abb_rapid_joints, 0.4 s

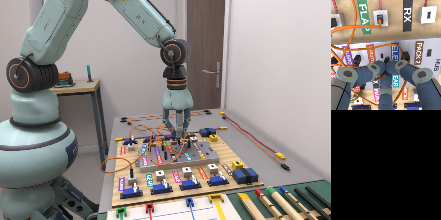R joints 25 27 102 5 44 5, 437 -212 78, 0 0 -100, 83 -56 0, 1, tips 0 -9 147, 7 4 147, -8 4 147. Torso joints 270. Base. Camera 302 -831 367, 15 94 -31, 98 -17 -4
MoveAbsJ [25.3,27.0,101.7,5.4,44.0,5.4], vmax, fine, tool0;
g_MoveTo 1.4;
Set_thumb [0.0,-8.9,147.0];
Set_index [6.9,4.1,146.8];
Set_middle [-8.0,4.4,146.9];
Set_torso [269.9];
Set_base [0.0,0.0,0.0];

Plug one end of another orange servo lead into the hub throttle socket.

MoveAbsJ [25.2,27.2,101.8,5.0,43.5,5.8], vmax, fine, tool0;
g_MoveTo 0.4;
Set_thumb [0.0,-7.1,147.1];
Set_index [7.2,3.3,146.5];
Set_middle [-6.8,4.2,146.3];
Set_base [0.1,0.0,0.0];
